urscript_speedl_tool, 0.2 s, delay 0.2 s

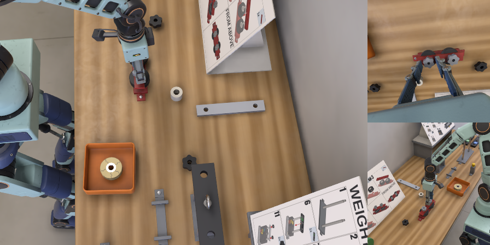R -113 1110 628, 1 100 0, -24 0 97, 43. Base. Camera 1183, 1 92 39, 100 -1 0

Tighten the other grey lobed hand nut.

speedl(in_tool([0.000, 0.000, 0.000, 0.00, 0.00, 0.00]), a=5)
rq_move(214)
set_base([0.000, 0.000, 0.00])
